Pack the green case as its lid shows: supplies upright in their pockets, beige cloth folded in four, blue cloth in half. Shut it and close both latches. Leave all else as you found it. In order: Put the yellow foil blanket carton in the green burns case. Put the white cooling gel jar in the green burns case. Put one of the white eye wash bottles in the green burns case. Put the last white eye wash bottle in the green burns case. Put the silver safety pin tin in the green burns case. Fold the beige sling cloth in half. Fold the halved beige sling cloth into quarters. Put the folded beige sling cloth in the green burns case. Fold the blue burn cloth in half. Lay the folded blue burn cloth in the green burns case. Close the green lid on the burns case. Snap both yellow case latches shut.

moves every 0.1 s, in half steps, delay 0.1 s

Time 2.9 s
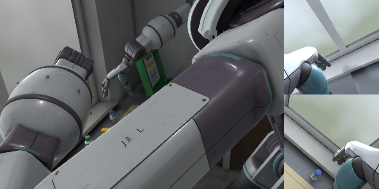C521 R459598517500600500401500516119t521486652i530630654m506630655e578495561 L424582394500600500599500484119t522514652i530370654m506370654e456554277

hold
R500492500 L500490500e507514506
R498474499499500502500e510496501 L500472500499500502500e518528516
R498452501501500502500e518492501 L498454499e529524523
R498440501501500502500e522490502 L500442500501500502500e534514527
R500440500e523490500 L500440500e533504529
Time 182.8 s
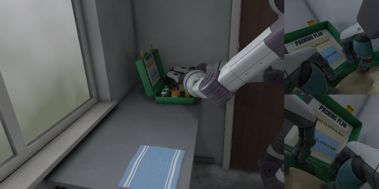C521 R545626635443578528436437544020t521538653i530578655m506578654e691602552 L535623610461576551549565442019t521462653i530422654m506422655e569577453

R484486506 L479490506e480476511
R482488505 L479488506e478474510
R482484505 L481488507e481476509
R484478504499500498500 L484480506499500498500e479478506
R489472503498500493500 L493476502498500493500e479480500
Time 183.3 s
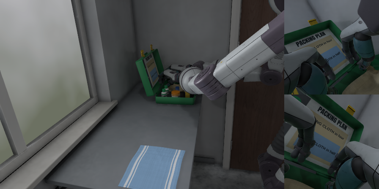C521 R541622637443578528436437544019t521538653i530578655m506578654e686601554 L530620611461576552550565442019t521462653i530422654m506422655e564571455

R495468503495500488500 L500468500497500489500
R500466500495500488500 L502466499495500488500
R502478501 L502476499
R502494501 L502494501499500498500
R502500501501500498500
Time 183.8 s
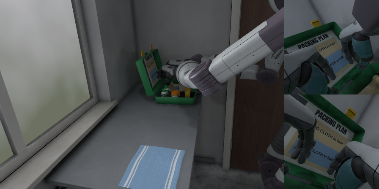C521 R539614637449582526431443545019t521538653i530578655m506578654e683601557 L530612612467580549554559440019t521462653i530422654m506422655e559566455

hold
L498498499
hold
hold
R512486487499498498500t500496500i500504500m500504500 L511486482499500498500t500504500i500496500m500496500
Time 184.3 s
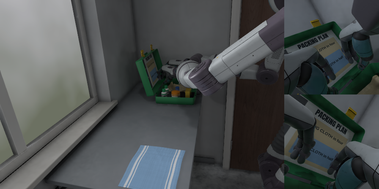C521 R539614637450583526431444545019t521538653i530578655m506578654e683601557 L530613612467580549554559440019t521462653i530422654m506422655e559566455

R527470471496496493500t500493500i500507500m500507500 L525472464495498494500t500507500i500493500m500493500e473490463
R543452454496494486500t500490500i500510500m500510500 L538456442492498491500t500510500i500490500m500490500e463484449
R550442442496492484500t500489500i500511500m500511500 L546448428491496489500t500511500i500489500m500489500e461484441
R549446431494490484500t500489500i500511500m500511500 L546450414489494486500t500511500i500489500m500489500e465488435
R541456424494488484500t500491500i500508500m500508500 L542460406487494488500t500509500i500492500m500492500e470490433
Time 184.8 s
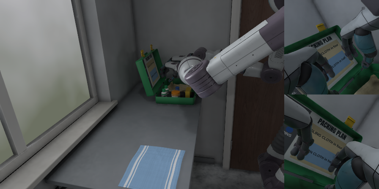C521 R548605628456587522425451544039t521528653i530588655m506588654e691599558 L537605600470584545558553439039t521472653i530412654m506412654e552564444

R526474418494486484500m500505500 L529476400487492488500e475494430
R513490412496486484500 L518492395486488490500e479498429
R504502409496484486500 L509504390486486490500e486502427
R498508408495484488500 L505508389486486492500e490502426
R494512407495484488500 L504510388486486492500e492502427
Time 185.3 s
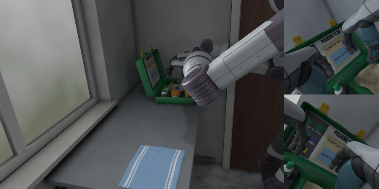C521 R554600606466593514414463536056t521520653i530596655m506596654e698598559 L544600572476591534568541440056t521480653i530404654m506404655e546564425

R494514407497484489500 L504514388484486491500e495502426
R494512408497484489500 L501512390486486492500e497500426
R494510408497484489500 L503510390486486492500e499496427
R495514411495486488500 L504514393486486492500e502496428
R495512417496486491500 L503512399488488492500e503496432
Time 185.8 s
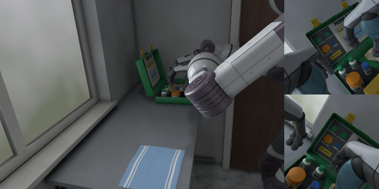C521 R553602583473596508407471525056t521520653i530596655m506596654e697599557 L545602545478595522577530444056t521480653i530404654m506404655e545564404

R494510434496488491500 L501510419489490495500e502494444
R498508451498492493500 L500508442491492495500
R497500476499496498500 L500500471
hold
hold
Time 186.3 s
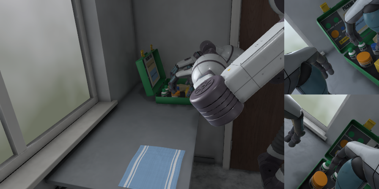C521 R552605565479598504404479516056t521520653i530596655m506596654e694600555 L545605523482598512583522449056t521480653i530404654m506404655e546563391

hold
hold
B500500506
B499500516
B498500528
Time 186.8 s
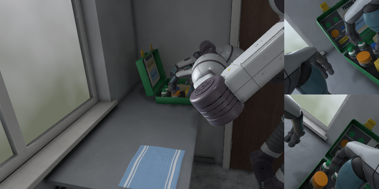C521 R552605564480598504403479515056t521520653i530596655m506596654e693600555 L545605522482598511584521450056t521480653i530404654m506404655e546563391

B498500539
B497500549
B496500558
B496500566
B496500572
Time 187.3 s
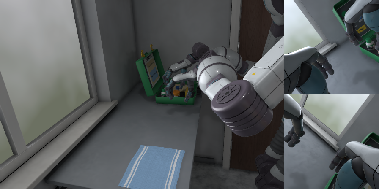C521 R538605546479598500402479500056t521520653i530596655m506596654e679600559 L538605503480598508591521463056t521480653i530404654m506404655e559563373

B496500576
B496500578
B495500579
B495500578
B496500576
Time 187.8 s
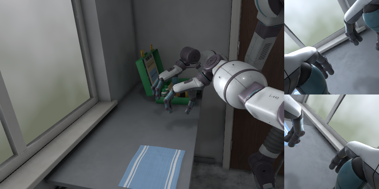C521 R520605507480598495406479473056t521520653i530596655m506596654e652600559 L532605466479598502597521490056t521480653i530404654m506404655e589563347

B496500571
B496500565
B497500557
L500500500 B497500548
B498500538
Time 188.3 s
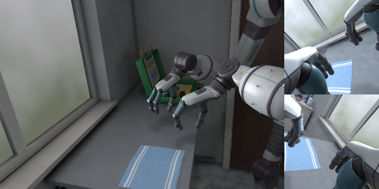C521 R514605472482598490415480451056t521520653i530596655m506596654e628600553 L535605435479598497597521513056t521480653i530404654m506404655e621563332

B498500527
B499500516
hold
hold
hold
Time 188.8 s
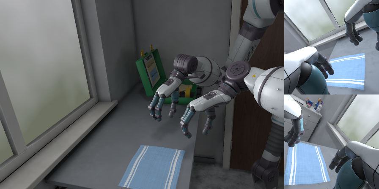C521 R515605456483598488421479442056t521520653i530596655m506596654e621600549 L540605421479598495595521524056t521480653i530404654m506404655e634563329

hold
hold
R484506485502492499500 L489508495502490499500
R465514469505482497500 L477516487504480495500
R449522454506476495500 L465524484504472493500
